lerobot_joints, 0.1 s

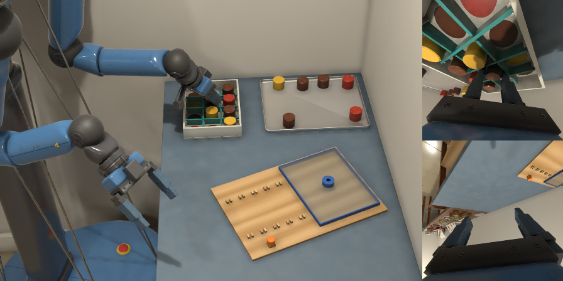R joints 5 -27 145 -12 -69 14, 405 -289 225, 72 -26 -64, 35 94 0, 94. L joints 0 -20 115 -28 -79 61, 374 319 44, 28 46 -85, -86 51 -1, 39. Torso joints 728. Base. Camera 798 -1248 1358, -20 71 -68, 97 23 -4
{"right_j1.pos": 5.1, "right_j2.pos": -27.2, "right_j3.pos": 145.2, "right_j4.pos": -12.3, "right_j5.pos": -69.4, "right_j6.pos": 14.2, "right_grip.pos": 100, "left_j1.pos": 0.4, "left_j2.pos": -19.8, "left_j3.pos": 115.5, "left_j4.pos": -27.6, "left_j5.pos": -78.8, "left_j6.pos": 60.6, "left_grip.pos": 41, "t1.pos": 728.5, "forward.pos": 0.0, "left.pos": 0.0, "turn_left.pos": 0.0}

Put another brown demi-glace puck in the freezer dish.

{"right_j1.pos": 5.2, "right_j2.pos": -27.2, "right_j3.pos": 145.2, "right_j4.pos": -12.3, "right_j5.pos": -69.4, "right_j6.pos": 14.2, "right_grip.pos": 100, "left_j1.pos": 0.4, "left_j2.pos": -19.7, "left_j3.pos": 116.4, "left_j4.pos": -27.6, "left_j5.pos": -79.6, "left_j6.pos": 60.1, "left_grip.pos": 52, "t1.pos": 728.5, "forward.pos": 0.0, "left.pos": -0.1, "turn_left.pos": 0.0}
